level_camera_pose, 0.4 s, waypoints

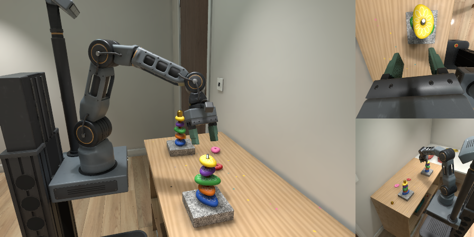R 85 273 666, 15 93 -35, -93 0 -38, 59. Base. Camera 1294, 0 29 96, 100 2 0
R521568416515593465407500462059 B500500500

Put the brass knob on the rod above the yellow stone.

R541572449523594475412509453047
